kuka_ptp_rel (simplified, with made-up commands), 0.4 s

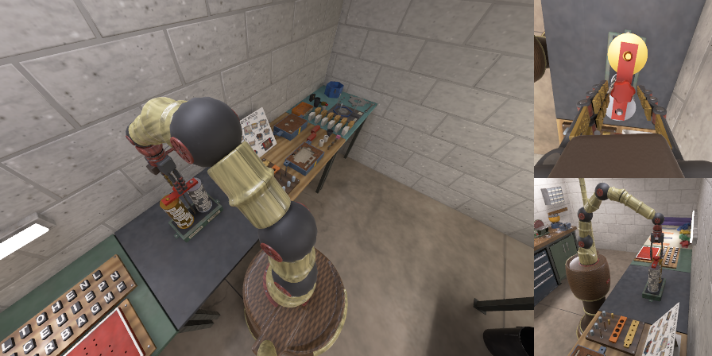R joints -3 12 25 84 0 59 -97, 625 38 322, 0 0 -100, 98 18 0, 54. Torso joints 276. Base. Camera 27 134 961, 40 -48 -79, -77 -64 0

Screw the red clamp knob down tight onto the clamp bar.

PTP_REL {A1 -0.15, A2 -0.03, A3 -0.04, A4 -0.01, A5 -0.18, A6 0.25, A7 -31.44}
GRIP(29.5)
